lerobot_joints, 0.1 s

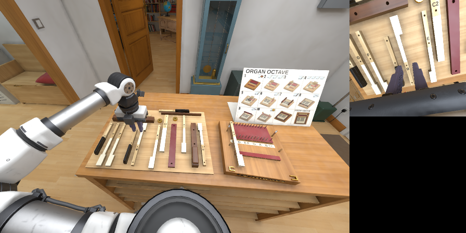R joints -91 99 80 121 76 93 -30, 595 195 1019, 1 -1 -100, -2 -100 1, 22. Torso joints 666. Base. Camera 251 6 1459, 70 5 -71, 7 -100 0
{"j1.pos": -90.8, "j2.pos": 99.4, "j3.pos": 80.0, "j4.pos": 120.9, "j5.pos": 76.4, "j6.pos": 93.0, "j7.pos": -30.3, "grip.pos": 20, "t1.pos": 666.1, "forward.pos": 0.0, "left.pos": 0.0, "turn_left.pos": 0.0}

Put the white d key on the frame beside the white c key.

{"j1.pos": -94.7, "j2.pos": 98.7, "j3.pos": 80.9, "j4.pos": 115.1, "j5.pos": 78.2, "j6.pos": 94.1, "j7.pos": -21.3, "grip.pos": 20, "t1.pos": 666.1, "forward.pos": -0.1, "left.pos": 0.0, "turn_left.pos": 0.0}
